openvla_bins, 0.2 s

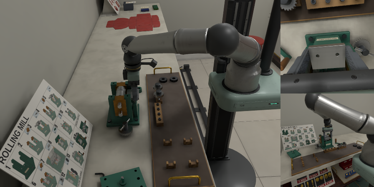R -22 -4 1059, 6 83 56, 1 56 -83, 72. Base. Camera 718, -7 -83 -56

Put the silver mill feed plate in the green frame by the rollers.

129 137 134 128 128 128 143 128 128 128
